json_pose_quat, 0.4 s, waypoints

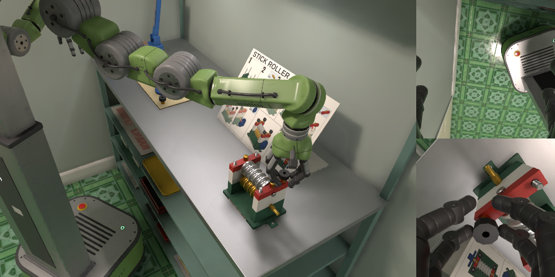R 120 -815 160, 0 0 -100, -35 94 0, 15, tips 18 -17 146, 18 14 146, -18 21 148, -18 -21 148. L 418 257 162, 0 0 -100, -38 -92 0, 126, tips 18 74 147, 18 -74 147, -18 -74 147, -18 74 147. Base. Camera -535 -936 809, 68 36 -63, 48 -88 2
{"right": {"position": [0.120, -0.815, 0.160], "rotation": [0.001, -0.176, 0.984, -0.001], "gripper": 0.015, "thumb": [0.018, -0.017, 0.146], "index": [0.018, 0.014, 0.146], "middle": [-0.018, 0.021, 0.148], "ring": [-0.018, -0.021, 0.148]}, "left": {"position": [0.418, 0.257, 0.162], "rotation": [0.000, -0.981, 0.195, 0.001], "gripper": 0.126, "thumb": [0.018, 0.074, 0.147], "index": [0.018, -0.074, 0.147], "middle": [-0.018, -0.074, 0.147], "ring": [-0.018, 0.074, 0.147]}, "base": [0.000, 0.000, 0.000]}

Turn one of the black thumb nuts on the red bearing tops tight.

{"right": {"position": [0.122, -0.798, 0.159], "rotation": [0.002, 0.303, 0.953, 0.000], "gripper": 0.021, "thumb": [0.018, -0.019, 0.147], "index": [0.018, 0.018, 0.147], "middle": [-0.018, 0.016, 0.147], "ring": [-0.018, -0.016, 0.146]}, "left": {"position": [0.418, 0.256, 0.162]}}
